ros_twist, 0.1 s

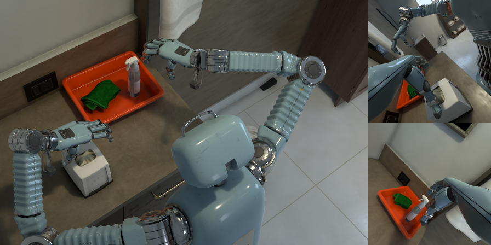R 548 -146 1082, 16 6 -99, 93 34 17, 82, tips 16 40 127, 25 138 127, 7 138 127, -11 139 122, -28 142 106. L 449 197 1008, 0 2 -100, -1 100 2, 108, tips 16 -9 119, 24 -170 118, 7 -171 118, -12 -171 113, -28 -167 91. Camera -252 499 2315, 39 -39 -83, -60 -79 9

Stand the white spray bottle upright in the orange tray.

finished: true
